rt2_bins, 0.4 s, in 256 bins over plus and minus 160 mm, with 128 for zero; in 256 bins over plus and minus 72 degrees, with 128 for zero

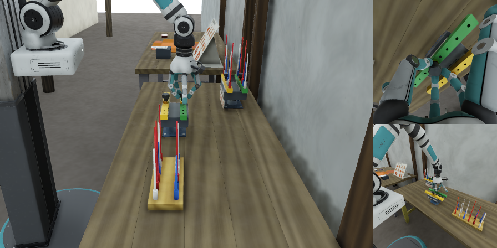R 555 -132 156, 0 0 -100, -90 43 0, 27, tips 0 -21 147, 113 -37 129, 13 18 147, -12 18 147, -111 -36 131. Base. Camera 361 -1269 561, 16 89 -42, 98 -17 2

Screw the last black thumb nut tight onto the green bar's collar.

0 128 128 128 128 128 108 239 128 131 126 125 129 131 126 127 126 129 126 126 131 129 130 128 128 128
